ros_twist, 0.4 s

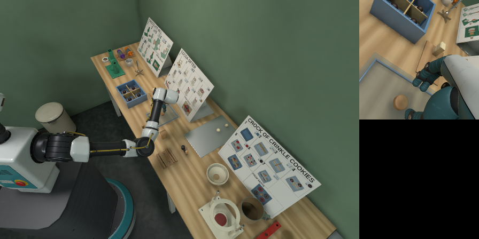R 504 -508 79, 1 0 -100, 84 55 1, 37, tips 15 21 124, 23 73 126, 6 72 125, -10 40 66, -22 39 60. Base. Camera -331 -655 1072, 60 3 -80, 5 -100 0

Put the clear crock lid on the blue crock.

twist: {linear: {x: -0.001, y: -0.002, z: -0.003}, angular: {x: 0.00, y: 0.01, z: 0.01}}
gripper: {position: 0.037}
thumb: {thumb_x: 0.000, thumb_y: 0.000, thumb_z: 0.000}
index: {index_x: 0.000, index_y: 0.000, index_z: 0.000}
middle: {middle_x: 0.000, middle_y: 0.000, middle_z: 0.000}
ring: {ring_x: 0.000, ring_y: 0.000, ring_z: 0.000}
little: {little_x: 0.000, little_y: 0.000, little_z: 0.000}
cmd_vel: {linear: {x: 0.000, y: 0.000}, angular: {z: 0.000}}
